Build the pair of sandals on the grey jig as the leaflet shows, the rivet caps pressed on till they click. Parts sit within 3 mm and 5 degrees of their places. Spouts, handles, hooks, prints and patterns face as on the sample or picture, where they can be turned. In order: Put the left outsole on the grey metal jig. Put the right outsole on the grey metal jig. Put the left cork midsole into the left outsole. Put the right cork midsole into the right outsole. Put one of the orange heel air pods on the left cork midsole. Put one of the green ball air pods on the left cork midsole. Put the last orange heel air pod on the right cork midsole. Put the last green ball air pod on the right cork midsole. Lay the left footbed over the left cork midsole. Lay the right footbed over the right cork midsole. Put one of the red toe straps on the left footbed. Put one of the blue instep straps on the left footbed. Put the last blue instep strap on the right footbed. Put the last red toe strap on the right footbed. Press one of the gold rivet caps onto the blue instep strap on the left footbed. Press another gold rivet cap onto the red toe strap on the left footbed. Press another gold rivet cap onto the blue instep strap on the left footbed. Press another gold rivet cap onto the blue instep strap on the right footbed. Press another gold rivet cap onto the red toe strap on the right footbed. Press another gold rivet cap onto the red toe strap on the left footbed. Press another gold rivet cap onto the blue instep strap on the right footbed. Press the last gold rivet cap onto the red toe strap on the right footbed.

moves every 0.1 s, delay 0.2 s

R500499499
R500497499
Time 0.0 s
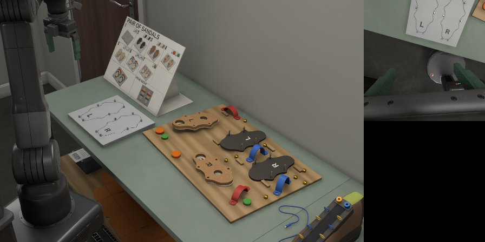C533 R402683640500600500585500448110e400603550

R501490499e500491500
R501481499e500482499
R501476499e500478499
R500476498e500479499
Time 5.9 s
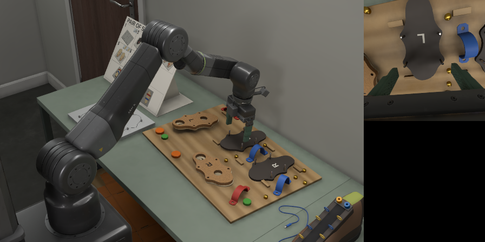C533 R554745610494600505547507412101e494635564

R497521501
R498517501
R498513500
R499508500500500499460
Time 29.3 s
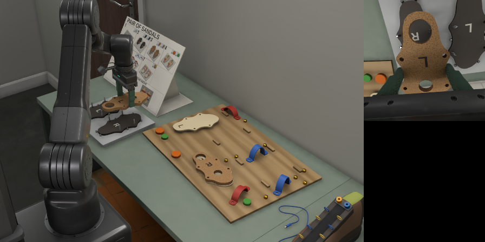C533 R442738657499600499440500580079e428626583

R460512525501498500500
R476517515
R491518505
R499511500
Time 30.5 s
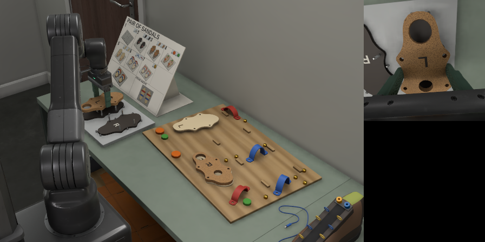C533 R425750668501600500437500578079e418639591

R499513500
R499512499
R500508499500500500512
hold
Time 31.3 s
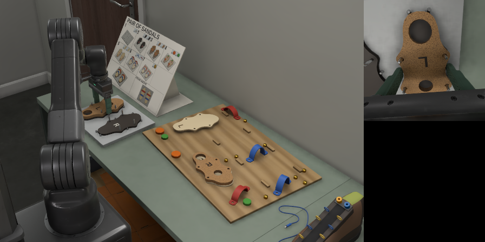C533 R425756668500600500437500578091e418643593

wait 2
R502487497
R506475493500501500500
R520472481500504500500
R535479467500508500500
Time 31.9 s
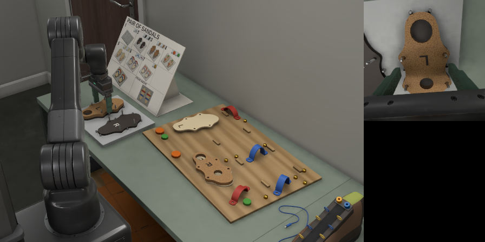C533 R426751667501600500438500578091e419639591

R544487459500513500500
R546493457500518500500
R547497456500523500500
R548498456500525500500
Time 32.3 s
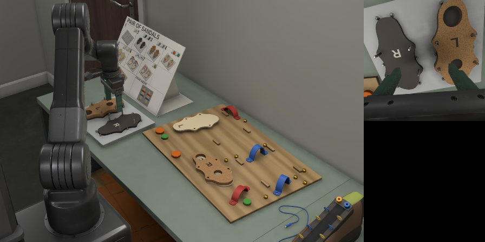C533 R446745649500600501458500591091e429626582

R548499455500526500500
R547499455500526500500
R547498456500526500500
R548498456499526500500
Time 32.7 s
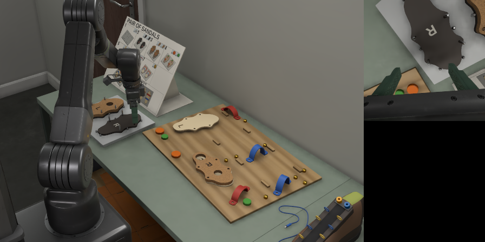C533 R467745630500600501496499600091e441617574

R548498456499526500500
R547498456500526500500
R547498456500526499500
R548498456499526499500
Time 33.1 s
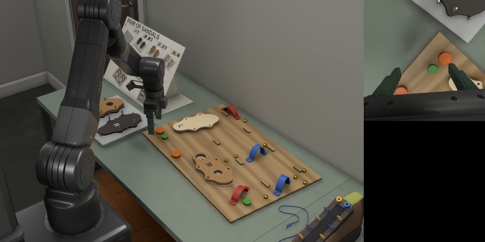C533 R486744614499600501531499595091e453613566

R548499456499526500500
R547498456500526500500
R547498455500525500500
R547499455499522499500
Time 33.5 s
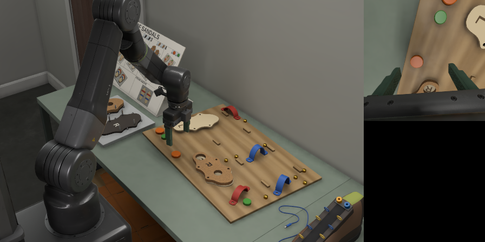C533 R507744595500600501566500576091e466610558

R546503457499516499500
R543507461500511500500
R530513472500506500500
R515516485
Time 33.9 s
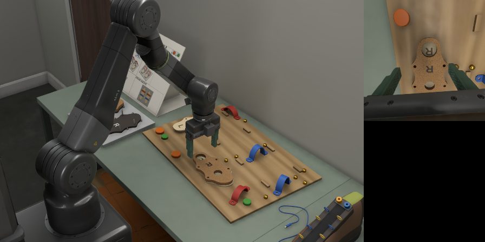C533 R529746575499600501584500555091e479612549

R504510495
R501503499500500499500
hold
hold
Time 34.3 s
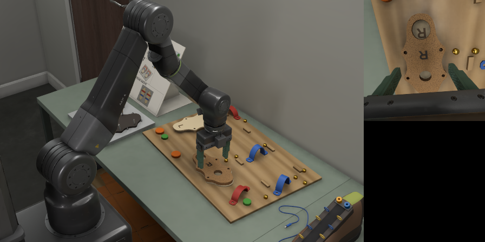C533 R531750573500600500584500554091e484615549

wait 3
R498500500
hold
R499499500
hold
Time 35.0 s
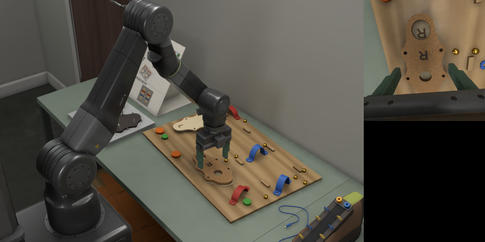C533 R531750573500600500584500554091e484615550

hold
R499510500
R499519500
R500518500
R500512499500500500460
R499507499500500500460
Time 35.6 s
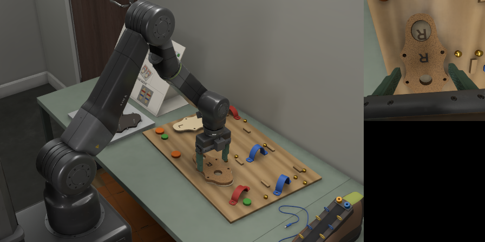C533 R531756573500600500584500554091e486618552

R499503499500500500460
R499500500500500500460
R499500500500500500490
R499500500500500500490
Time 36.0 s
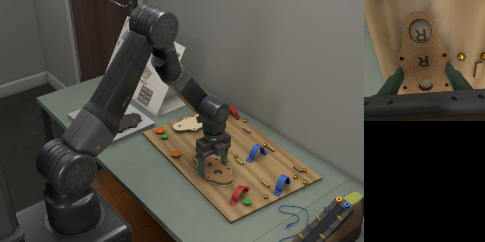C533 R531758573500600500584500554079e487620553

R500500499500500500490
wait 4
R497490501
R493478504500499500500
R481470515500494500500
R467469527500487500500
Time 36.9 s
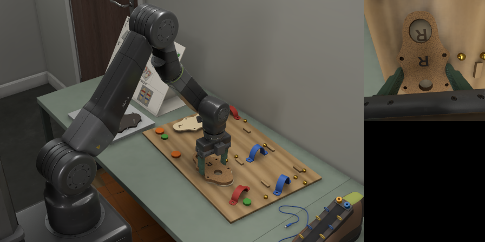C533 R530754574500600500584500555079e485617552

R456476535500479500500
R451484538500472500500
R450491540500468500500
R450494541500467501500
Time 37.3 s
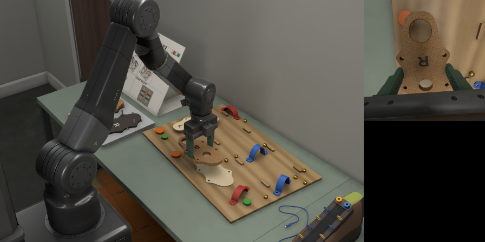C533 R515744586500600500568500573079e469610554

R450495541501467501500
R450495540501466500500
R450495540501466500500
R450496540500467501500
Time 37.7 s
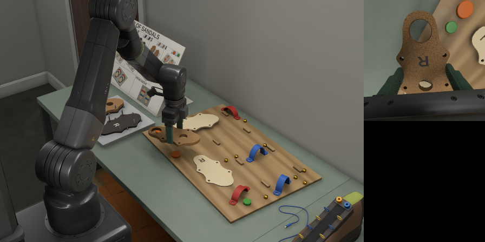C533 R493741604500600500525500597079e455609561

R450496540500467501500
R450496540501467501500
R450495540501469500500
R451497539501472500500
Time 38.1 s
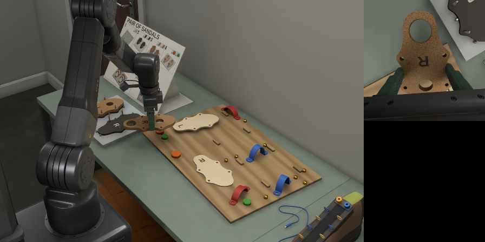C533 R468740624500600500468500595079e442612568

R454502537501479501500
R460508532500487501500
R475515520500493500500
R490518508
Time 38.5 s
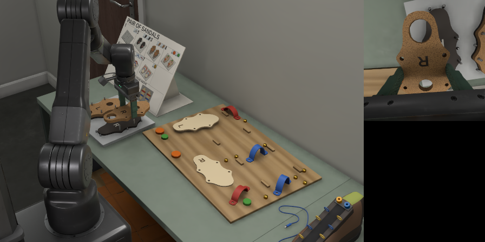C533 R450740639500600500440500580079e431618576

R499512500
hold
hold
R500499499
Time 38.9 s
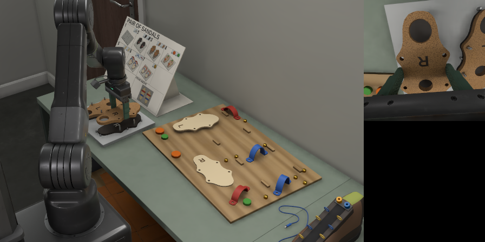C533 R446746643500600500437500578079e430622579

hold
hold
hold
R501498498
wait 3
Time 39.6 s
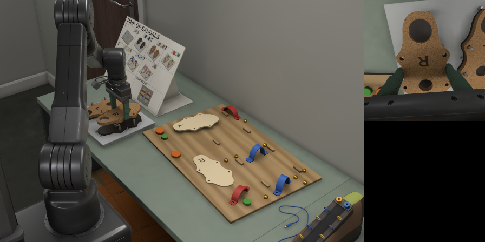C533 R446746643500600500437500578079e430622579

R499504499
R499509499
R499509500
R499508500
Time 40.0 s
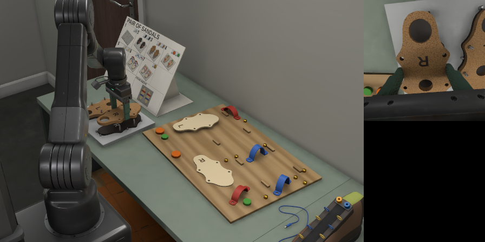C533 R446749642500600500437500578079e430623580

R499510499
R500513498
R500512499
R500508499501500500512
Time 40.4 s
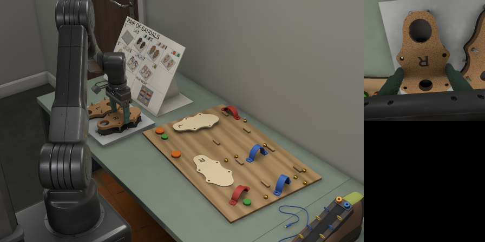C533 R446753643500600500437500578079e430626583

R500503499
hold
hold
hold
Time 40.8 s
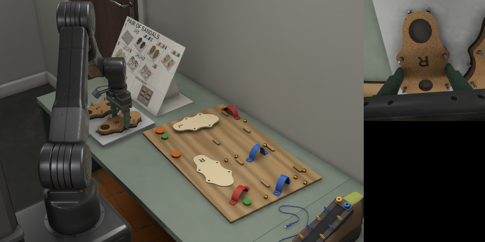C533 R446756643500600500437500578083e430627584

hold
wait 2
R500486499
R504474497500502500500
R519473492500512500500
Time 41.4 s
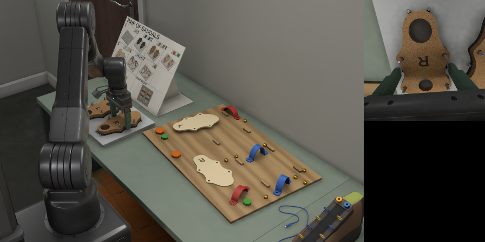C533 R446752643500600500437500578091e430626583

R537479487500523500460
R551487483500534501460
R557495481500542500460
R558501481500544500500
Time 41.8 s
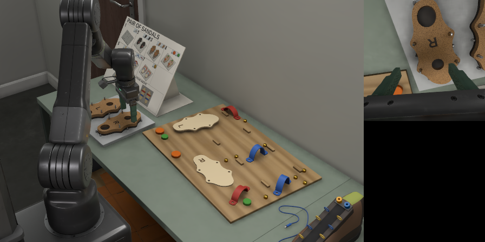C533 R463745637499600500473499596091e438620577

R554506483500539500460
R538512487499525500479
R519514493499510499500
R506510497500503499500
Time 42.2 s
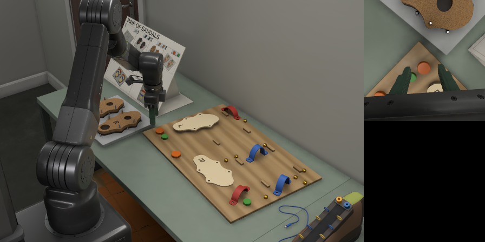C533 R482748631499600500520500598051e451622576

hold
hold
hold
R500499499
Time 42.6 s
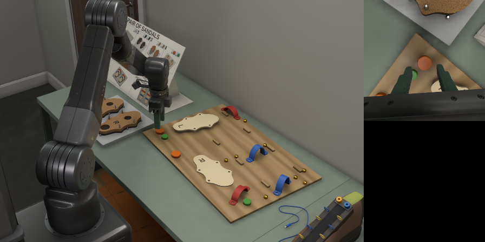C533 R484751631500600500522500597046e452623577

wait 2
R500508499
R499517499500499500500
R499518499
R499512499500500500460
R500506499501500500460
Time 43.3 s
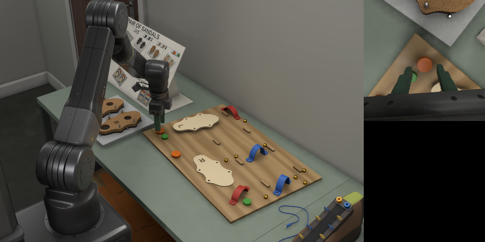C533 R484756631500600500521500598046e453627580

R500502499501500500460
hold
R500499499500500500467
hold
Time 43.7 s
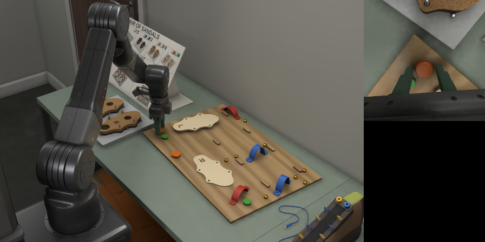C533 R484758631500600500522500598033e453628581

hold
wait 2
R499489499
R495478500
R480471505
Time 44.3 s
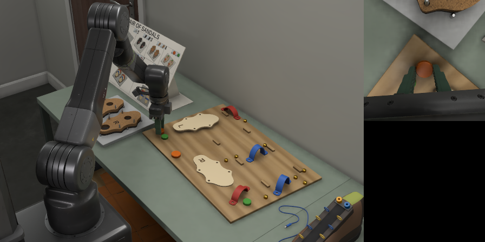C533 R484755631500600500522500598032e453627580

R464470512
R451477517
R444486519
R442492520
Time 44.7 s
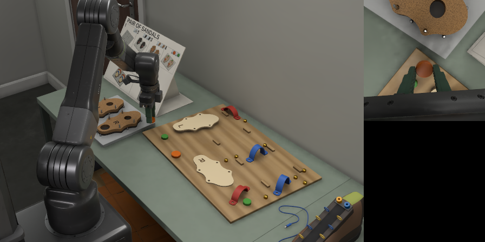C533 R470745636500600500522500598032e443620577

R442494520
R442496520
R441497520
R441498520
